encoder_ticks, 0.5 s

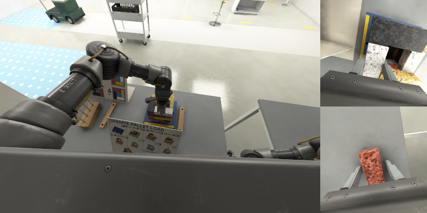R joints 38 60 -119 121 -20 -53 -43, 149 -348 19, 0 0 -100, -28 -96 0, 68. L joints 85 -2 -113 88 -67 -5 84, 460 3 182, 0 0 -100, 99 -11 0, 45. Torso joints 923. Base. Camera 119 3 803, 52 2 -86, 4 -100 0
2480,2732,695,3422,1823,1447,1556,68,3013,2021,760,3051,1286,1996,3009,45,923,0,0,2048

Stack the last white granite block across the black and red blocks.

2481,2732,695,3423,1821,1447,1557,28,3013,2017,758,3044,1282,1999,3008,58,923,0,0,2048
